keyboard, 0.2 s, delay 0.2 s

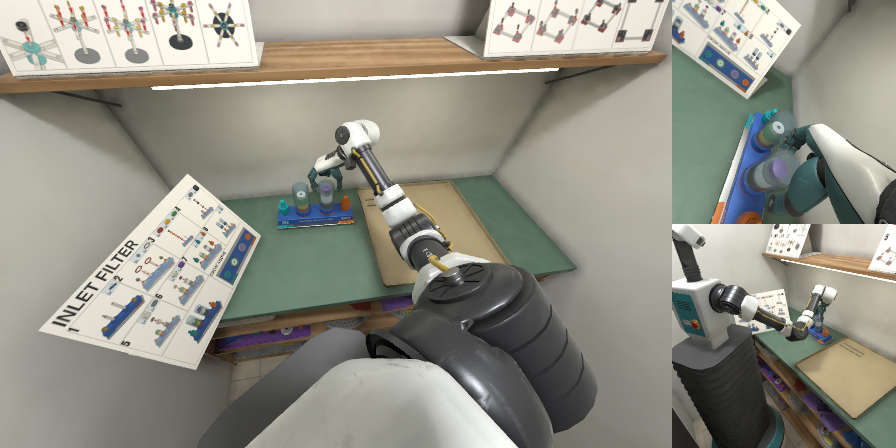R -29 516 583, 0 100 0, -98 0 19, 65, tips 15 7 124, 24 87 126, 6 86 126, -10 40 66, -22 39 60. Base. Head -38 50. Camera 669, 1 77 63, 100 -1 0

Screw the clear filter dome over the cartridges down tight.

> x27 thumb 0 5 0 index 0 -5 0 middle 0 -2 0
